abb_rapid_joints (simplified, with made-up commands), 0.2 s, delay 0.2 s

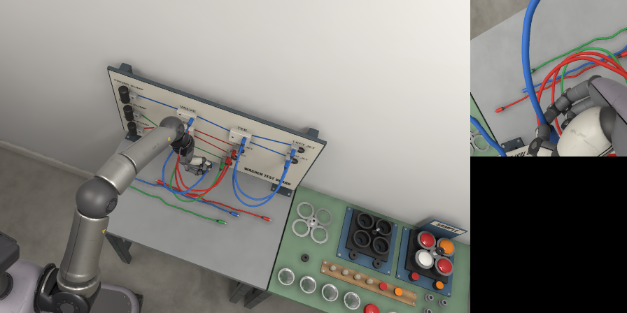R joints 143 5 -22 76 -23 -66 -106, 483 -430 299, -4 -91 -41, -16 41 -90, 0, tips 15 31 90, 16 45 92, 5 38 53, -8 35 47. Torso joints 845. Base. Camera -23 -455 1443, 45 -3 -89, 15 -98 11
MoveAbsJ [142.8,5.2,-22.0,76.4,-22.8,-65.5,-105.6], v10, fine, tool0;
g_MoveTo 0.0;
Set_thumb [14.5,30.6,90.0];
Set_index [15.8,45.2,91.8];
Set_middle [5.4,37.8,52.6];
Set_ring [-8.5,35.3,47.1];
Set_torso [845.2];
Set_base [0.0,0.0,0.0];

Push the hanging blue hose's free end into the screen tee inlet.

MoveAbsJ [139.9,7.9,-23.6,73.3,-29.0,-43.0,-105.7], v200, fine, tool0;
g_MoveTo 0.5;
Set_thumb [16.5,44.5,82.0];
Set_index [18.6,31.4,82.7];
Set_middle [5.4,37.8,52.5];
Set_ring [-8.4,35.3,47.0];
